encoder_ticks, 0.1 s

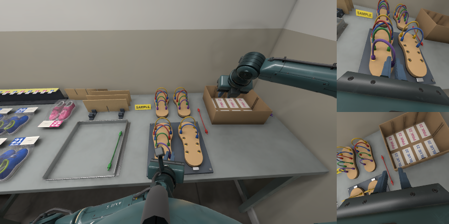R joints 98 54 -99 101 65 -69 -116, 581 -288 216, 54 -9 -84, -20 -98 -2, 30. L joints 23 16 -76 120 -29 -84 -114, 387 -31 75, 85 -19 -50, -21 -98 1, 11. Torso joints 444. Base. Camera 113 -6 540, 75 -5 -66, -7 -100 0
3167,2666,921,3192,2793,1260,727,30,2305,2229,1186,3416,1722,1092,748,11,444,0,0,2048

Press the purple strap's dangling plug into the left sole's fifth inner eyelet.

3167,2666,921,3192,2793,1260,727,30,2331,2231,1213,3375,1761,1132,748,0,444,0,0,2048
